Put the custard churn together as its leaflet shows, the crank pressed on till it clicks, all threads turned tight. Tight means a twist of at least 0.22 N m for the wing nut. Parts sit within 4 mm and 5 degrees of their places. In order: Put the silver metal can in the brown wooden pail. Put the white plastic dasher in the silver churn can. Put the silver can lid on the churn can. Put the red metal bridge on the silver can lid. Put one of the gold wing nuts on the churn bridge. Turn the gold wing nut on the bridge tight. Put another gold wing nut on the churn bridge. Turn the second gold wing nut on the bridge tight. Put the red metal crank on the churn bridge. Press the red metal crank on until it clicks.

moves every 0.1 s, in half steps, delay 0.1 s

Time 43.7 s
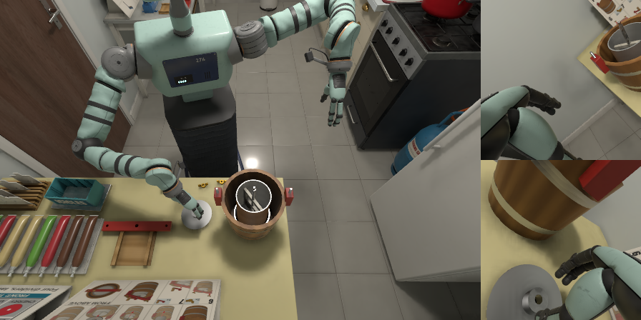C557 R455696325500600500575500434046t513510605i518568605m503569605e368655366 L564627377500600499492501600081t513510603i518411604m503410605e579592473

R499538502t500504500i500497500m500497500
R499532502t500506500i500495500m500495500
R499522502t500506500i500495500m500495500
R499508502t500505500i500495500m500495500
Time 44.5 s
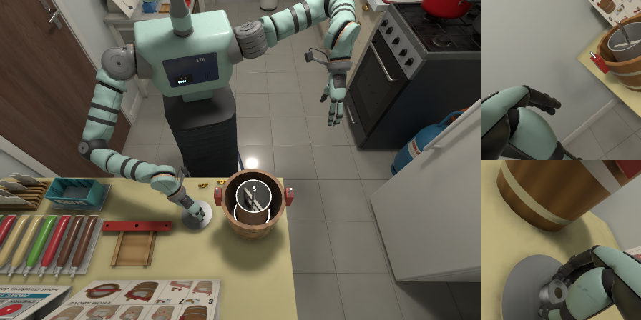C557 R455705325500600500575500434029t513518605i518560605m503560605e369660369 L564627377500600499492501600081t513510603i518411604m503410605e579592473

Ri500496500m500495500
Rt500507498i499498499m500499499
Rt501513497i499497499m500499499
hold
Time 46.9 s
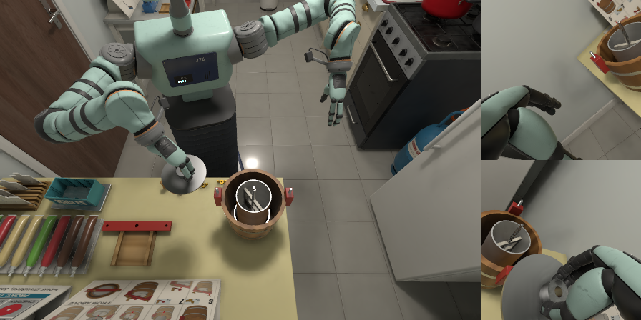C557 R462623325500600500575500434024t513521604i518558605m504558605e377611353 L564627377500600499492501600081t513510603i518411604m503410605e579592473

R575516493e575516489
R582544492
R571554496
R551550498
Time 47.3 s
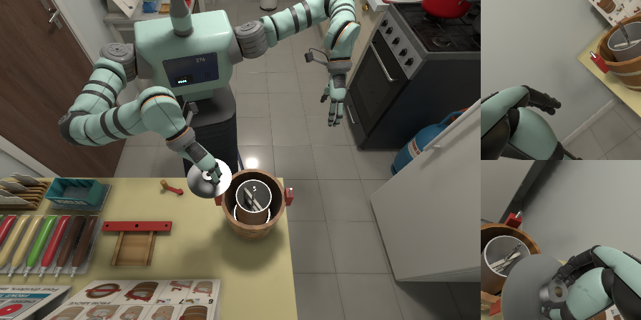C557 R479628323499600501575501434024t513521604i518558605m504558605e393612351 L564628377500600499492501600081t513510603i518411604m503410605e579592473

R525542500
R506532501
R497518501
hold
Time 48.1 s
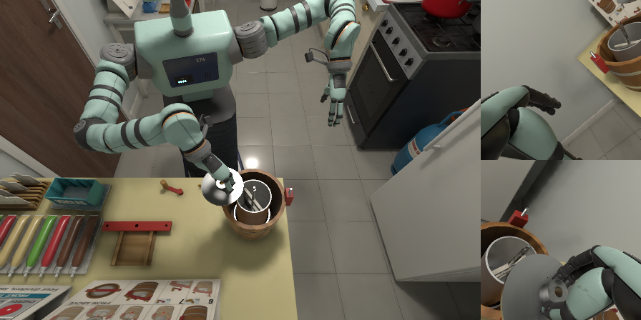C557 R485637322500600500575500434024t513521604i518558605m504558605e398618351 L564627377500600499492501600081t513510603i518411604m503410605e578592473

R543500505
R553500507498500499500
R558498507
R555500508496500498500
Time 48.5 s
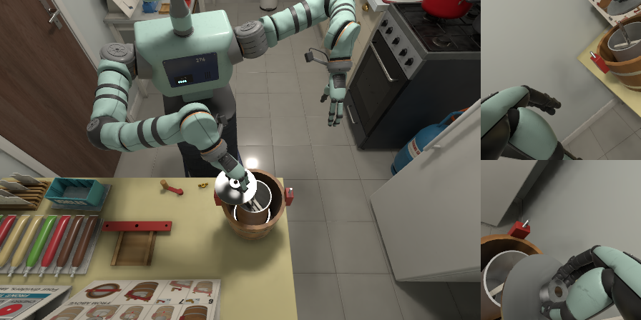C557 R496638323500600500575500434024t513521604i518558605m504558605e407618351 L564627377500600499492501600081t513510603i518411604m503410605e579592473

R549500506
R537500507
R522504505
R510508503
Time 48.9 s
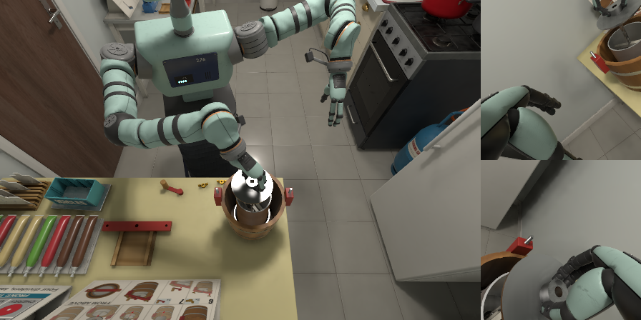C557 R506639324500600499575499434024t513521604i518558605m504558605e418617354 L564627377500600499492501600081t513510603i518411604m503410605e579592473

R504508502
R499508502
R496508503t502513497m500495498
R496508503
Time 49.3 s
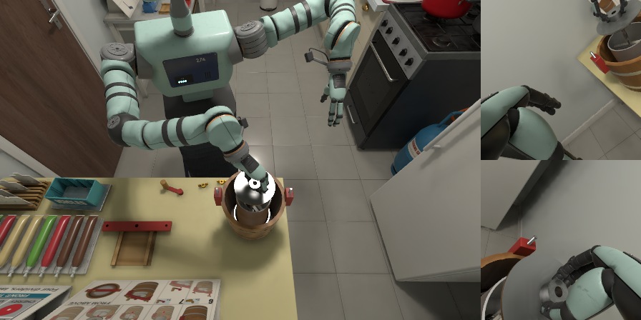C557 R507642324500600498575499434024t513521604i518558605m504558605e419618354 L564627377500600499492501600081t513510603i518411604m503410605e579592473

R497516501
R499526502
R498534504
R496538503
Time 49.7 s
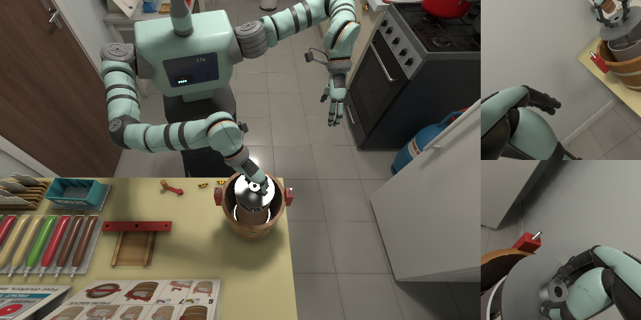C557 R507647324500600498575499434024t513521604i518558605m503557605e419621354 L564627377500600499492501600081t513510603i518411604m503410605e579592473

R497540501
R497536501
R496526503
R498514504
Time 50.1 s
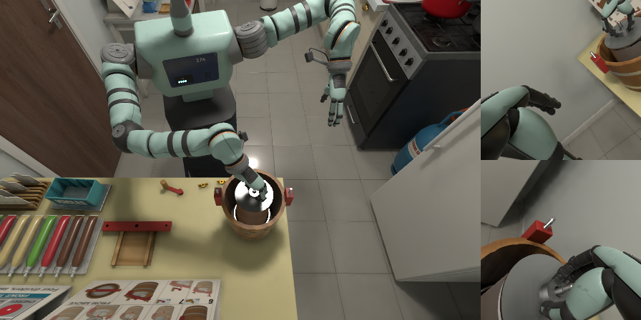C557 R507656324500600498575499434024t513521604i518558605m503557605e418626355 L564627377500600499492501600081t513510603i518411604m503410605e579592473

R497506501
R497500501
hold
hold
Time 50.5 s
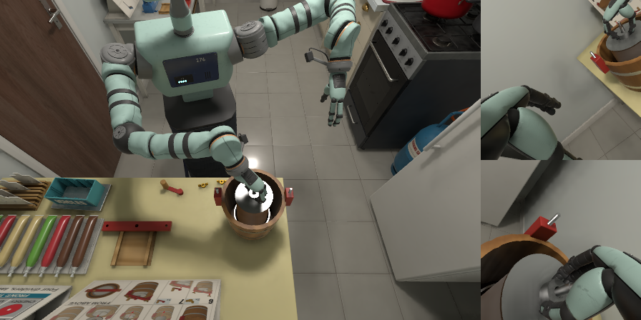C557 R507658324500600498575499434024t514520604i518557605m503557605e418628355 L564627377500600499492501600081t513510603i518411604m503410605e579592473

Rt500507499i500495499m500498500
Rt500501500i500500501m500499500
Rt500499500i500501500m500501500
Rt500499500i500502500m500502500
Rt500498500i500502500m500503500
Rt500498500i500503500m500503500
Rt500492500i500508500m500508500
Ri500508500m500508500
hold
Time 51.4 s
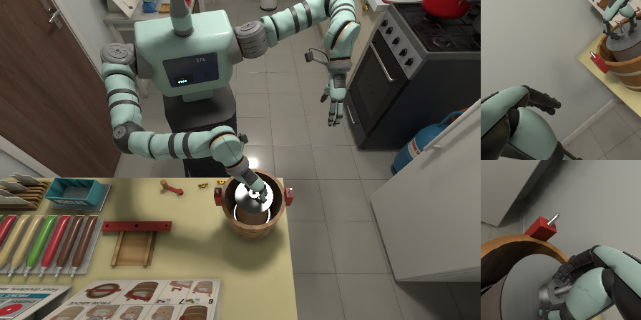C557 R507658324500600498575499434034t513516605i518562606m503562605e418628355 L564627377500600499492501600081t513510603i518411604m503410605e579592473

hold
Rt499499500
hold
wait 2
R496472503
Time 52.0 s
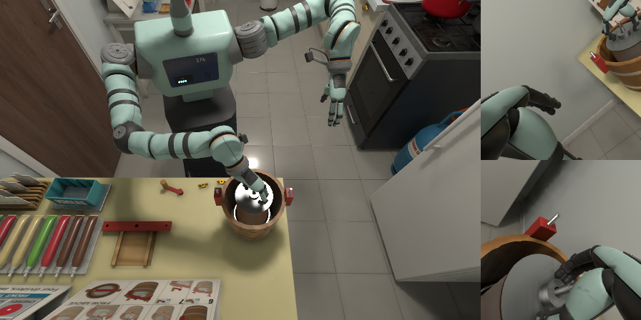C557 R507658324500600498575499434046t512510605i518568606m503568605e418628355 L564627377500600499492501600081t513510603i518411604m503410605e579592473

R496446503
R496426503500502500500
R495412502500506500500
R484418500500508500500
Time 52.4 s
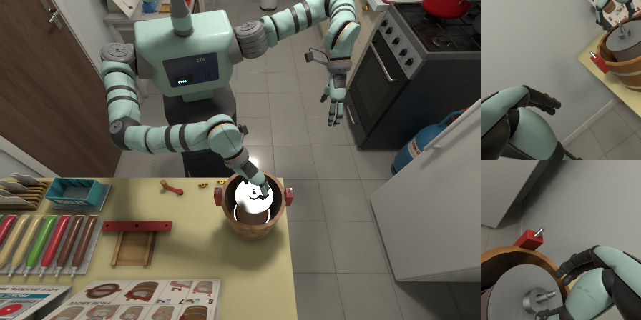C557 R507646324500600498574499433046t512510605i518568606m503568605e418622354 L564627377500600499492501600081t513510603i518411604m503410605e579592473

R466436500500510500500
R438464496500512500500
R414490491500514500500
R394510490503518499500
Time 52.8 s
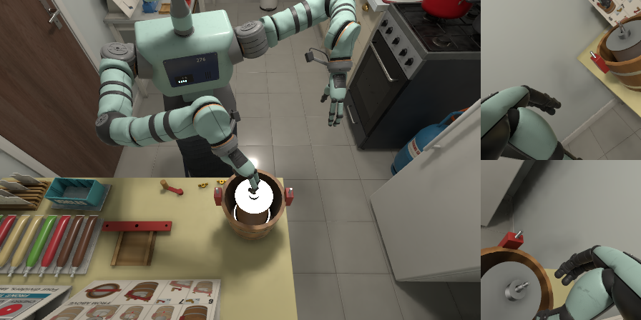C557 R498635323501600498568498427046t512510605i518568606m503568605e413615353 L564628378500600499492501600081t513510603i518411604m503410605e579592473

R385524489502520501500
R385534489502522501500
R385538489502524501500
R385540489502524501500
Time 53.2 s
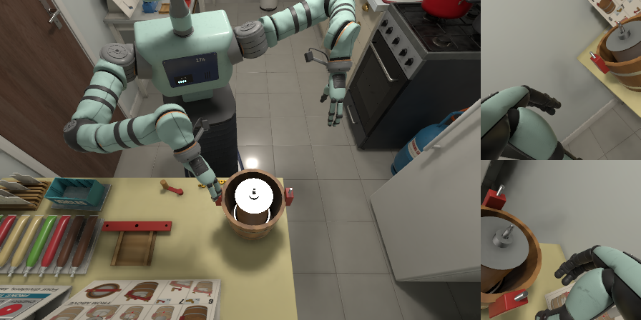C557 R473641320501600498556498417046t512510605i518568606m503568605e392619351 L564627377500600499492501600081t513510603i518411604m503410605e578592473

R387542490502526501500
R387544490502526501500
R387546490502526501500
R387548490502526501500
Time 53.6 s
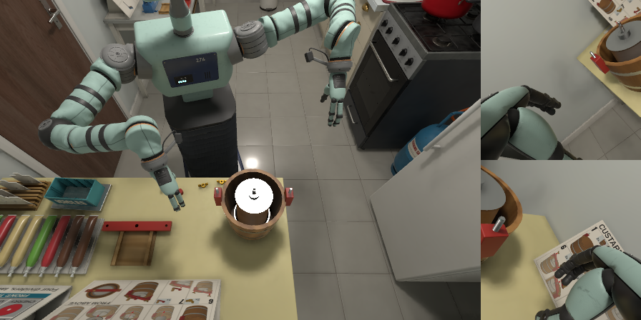C557 R449651318501600498539498408046t512510605i518568606m503568605e370622355 L564627377500600499492501600081t513510603i518411604m503410605e579592473

R389550489504526502500
R391552490502524501500e429518546
R391552490501524503500
R396556491501524503500
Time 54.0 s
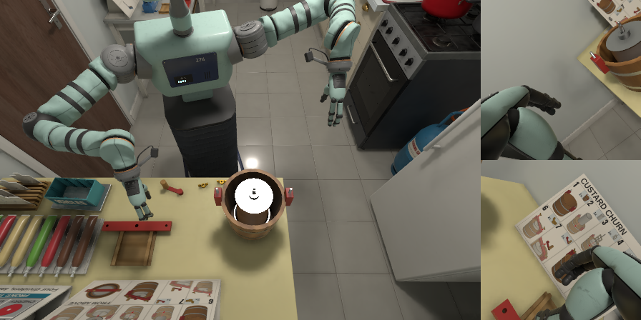C557 R425663315501600499521499402046t512510605i518568606m503568605e352626365 L564627377500600499492501600081t513510603i518411604m503410605e579592473

R402562492500522500500
R417572493500518500500
R434580496500516500500
R461576497500512500500
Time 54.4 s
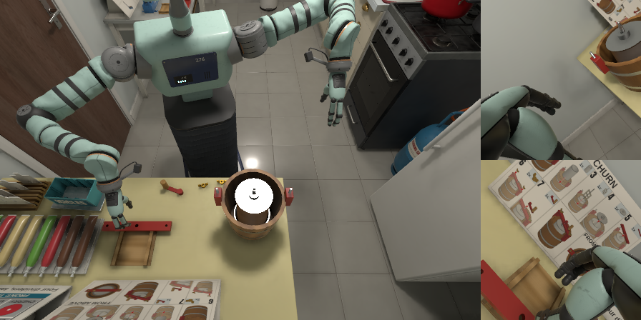C557 R405678313501600500505500400046t512510605i518568606m503568605e340628375 L564627378500600499492501600081t513510603i518411604m503410605e579592473

R482568499499510502500
R496554503
R499536502500504500500
R499516502
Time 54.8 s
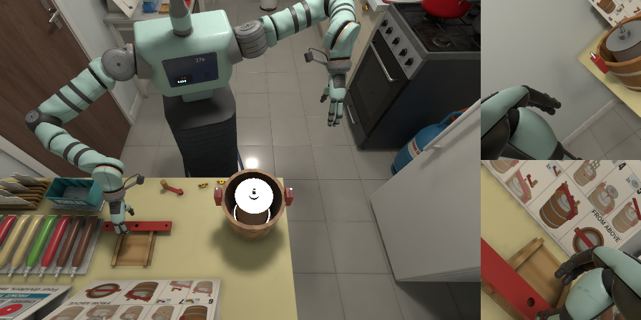C557 R401692313500600500499500400046t512510605i518568606m503568605e339635378 L564627377500600499492501600081t513510603i518411604m503410605e579592473

hold
hold
hold
R505512503
R507526504
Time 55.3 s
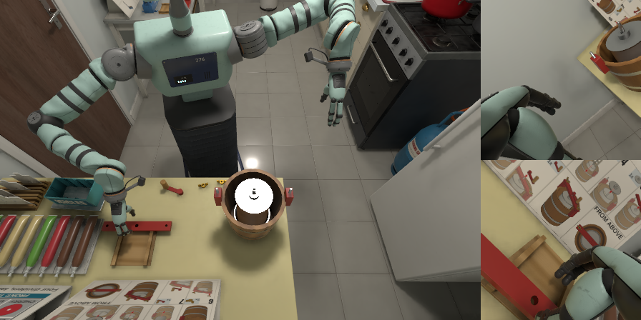C557 R401693313500600500498500400046t512510605i518568606m503568605e340637378 L564627377500600499492501600081t513510603i518411604m503410605e579592473

R504536505499500502500
R503538504t500503500i499497500m500497500
R501532503t500505500i499495500m500495500
R499522502t500505500i500495500m500495500
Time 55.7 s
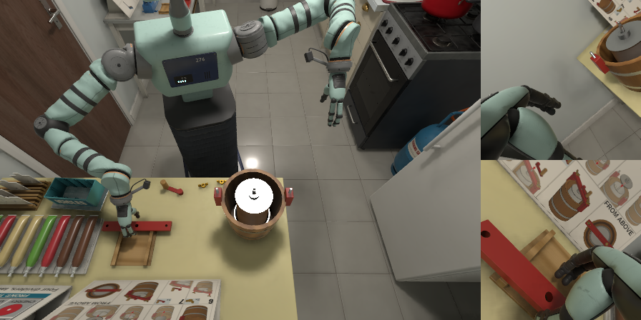C557 R403701313500600500499500400045t512510605i518568606m503568605e342642378 L564627377500600499492501600081t513510603i518411604m503410605e579592473

Rt500505500i500494500m500495500
R499500502t500505500i500494500m500495500
Rt500504500i500494500m500495500
Rt500505500i500499500m500497500
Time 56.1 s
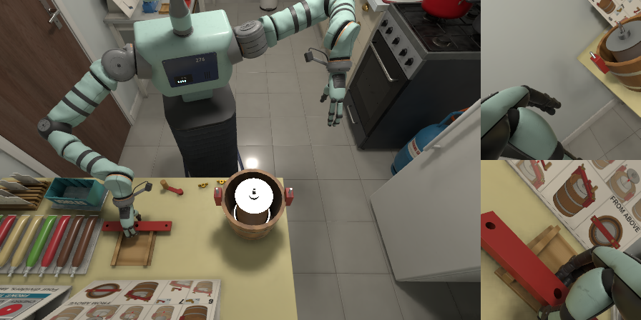C557 R403704313500600500499500400033t513516605i518561606m503562605e342644378 L564627377500600499492501600081t513510603i518411604m503410605e579592473

Rt501506499i500495499m500498499
Rt501513497i500491498m500497499
Rt502518495i500487496m500494498
hold
Rt501518495i499486496m500493498
hold
Ri499487497
R499494502
R499488502
R499474502
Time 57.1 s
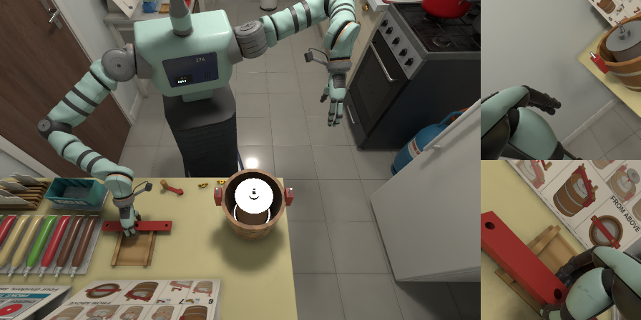C557 R403705314500600500499500400029t513518604i518559605m503560605e342644378 L564627377500600499492501600081t513510603i518411604m503410605e579592473

R500458500
R500430500
R499406502
R501388503
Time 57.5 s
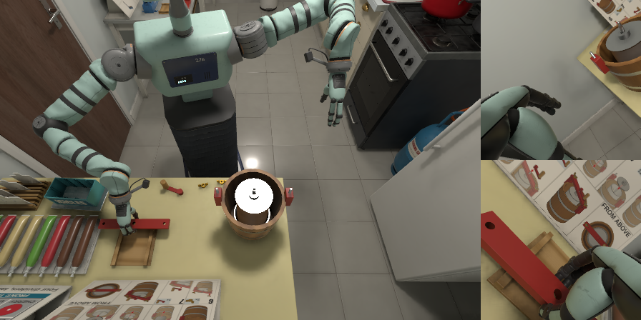C557 R402696313500600499498499400029t513518604i518559605m503560605e341639378 L564627377500600499492501600081t513510603i518411604m503410605e579592473

R508378502
R519376503e509440480
R534378505e521446470
R556390506e539460458
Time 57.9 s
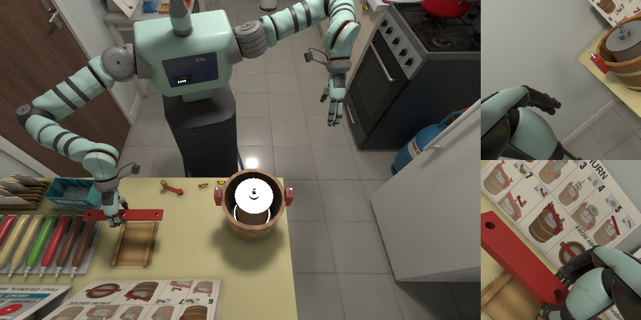C557 R404671314500600499499499400029t513518604i518559605m503560605e340626375 L564627377500600499492501600081t513510603i518411604m503410605e579592473

R579404507
R595418509
R606432510
R611442511
